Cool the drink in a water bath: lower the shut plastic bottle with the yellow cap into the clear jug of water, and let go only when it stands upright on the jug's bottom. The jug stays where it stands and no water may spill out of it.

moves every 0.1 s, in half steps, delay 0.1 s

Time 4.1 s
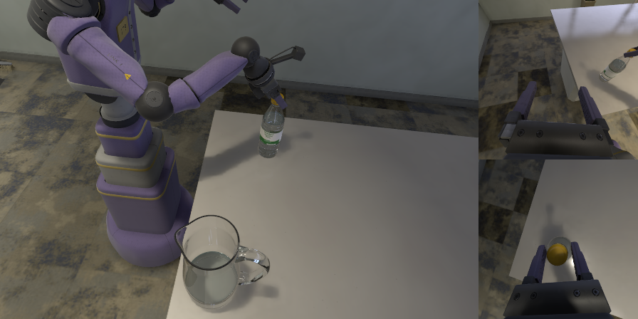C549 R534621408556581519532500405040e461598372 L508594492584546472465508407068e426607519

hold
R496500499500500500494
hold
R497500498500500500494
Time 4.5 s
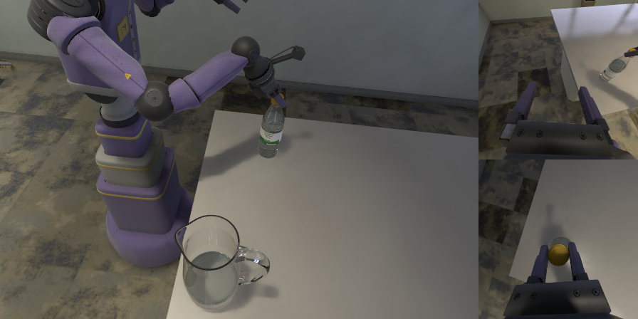C549 R534621409556581519532500405031e461598372 L508594492584546472465508407068e426607519

hold
hold
hold
R497490498
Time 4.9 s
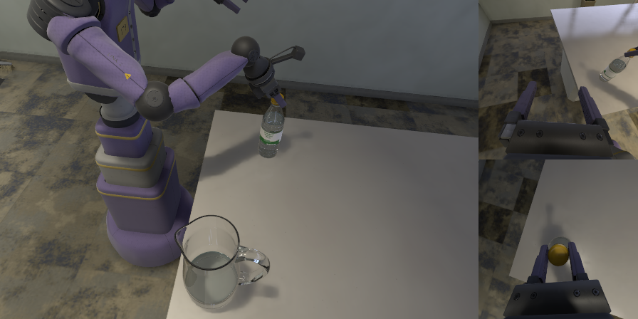C549 R534621408556581519532500405031e461598372 L508594492584546472465508407068e426607519

R498476496
R496454492
R490438487501502498500
R486424473501506498500 L496498499
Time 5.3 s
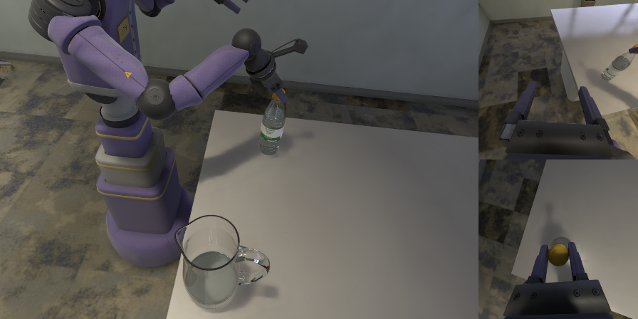C549 R534615407556581519532500405031e462596371 L508595492584546472465508407068e426607519

R482416458500508500500
R480414445500508500500
R477416436500510500500
R473422428498510499500
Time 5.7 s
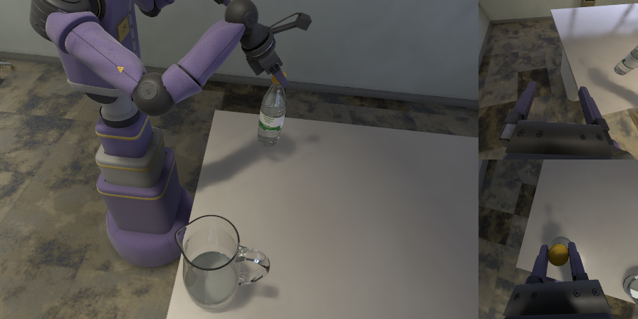C549 R530597398557581516526500403031e463589365 L508594492584546472465508407068e426607519

R470428422498510499500
R468434418500512500500e483472466
R469440414501514498500
R469446411500514500500e471466459
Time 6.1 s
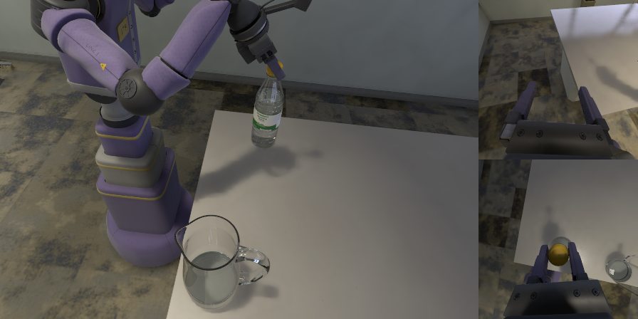C549 R524582381558581511518500402031e460582357 L508594492584546472465508407068e426607519

R467450410500512500500e468458457
R464454407500512500500e462458457
R464458407498514499500e462466464
R464462407498514499500
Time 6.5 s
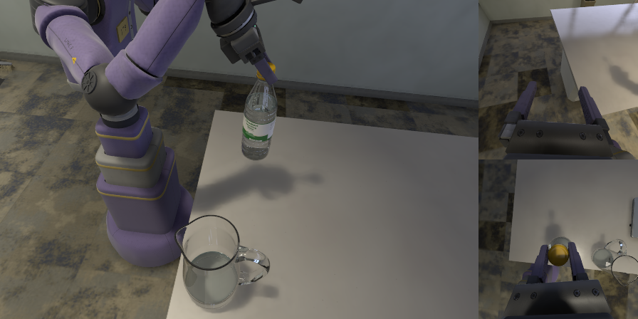C549 R516571358559581504507500400031e449572345 L508594492584546472465508407068e426607519

R462466406500514500500
R464470404500514500500
R464474404498512499500
R462478403498512499500
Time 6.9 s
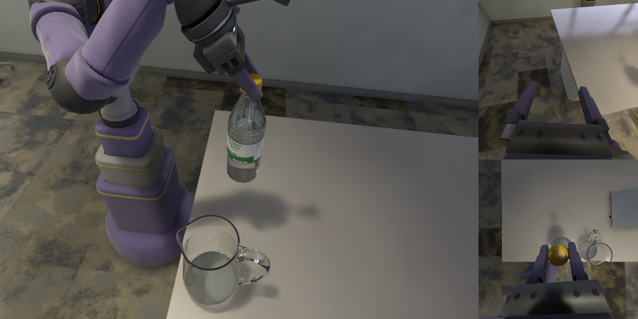C549 R508565336559581499497500400031e442567341 L508594491584546472465508407068e426607519

R462484403500512500500
R464490407500510500500
R465494413497508500500
R470496425497508500500
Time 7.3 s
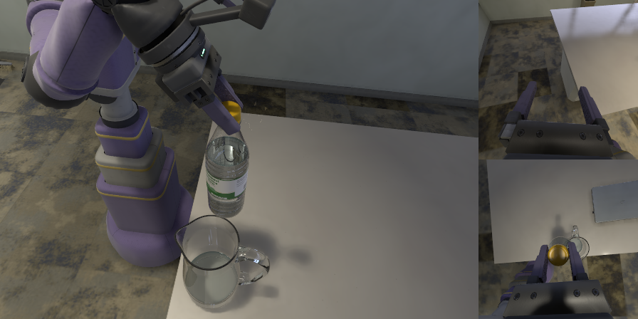C549 R502563318559581495491501400031e438564339 L508594491584546472465508407068e426607519

R478498441
R484500462500504500500
R489500478
R493498492497502500500
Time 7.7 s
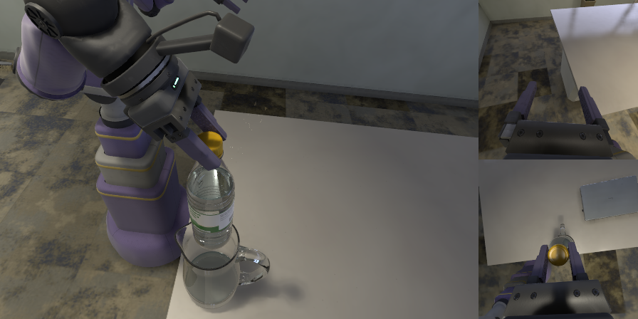C549 R497563305559581493487501401031e438560339 L508594491584546472465508407068e426607519

hold
hold
hold
hold
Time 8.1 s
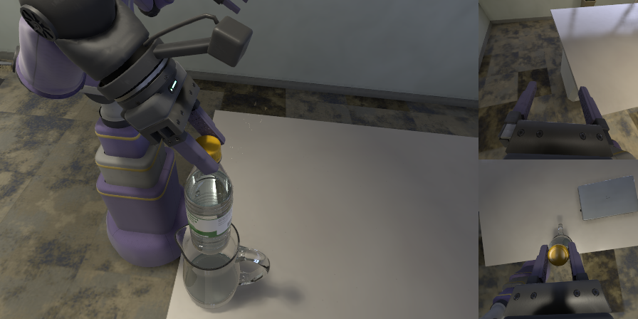C549 R497563304559581492487500401031e438560339 L508594491584546472465508407068e426607519

R495496506
R494496508
hold
hold
